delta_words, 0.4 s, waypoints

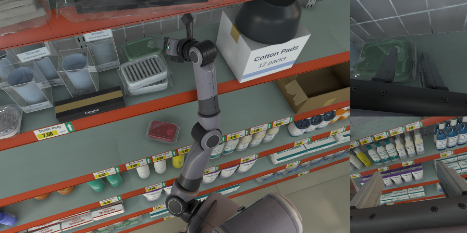R 663 931 84, -31 35 89, 95 8 30, 94. L -37 635 661, -58 47 67, 80 49 35, 40. Camera 2222, 1 86 50, 100 -1 0

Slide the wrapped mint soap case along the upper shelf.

R right 1 away 1 tipaway 0 L right 49 down 3 away 12 tipaway 1 cw 10 close 1
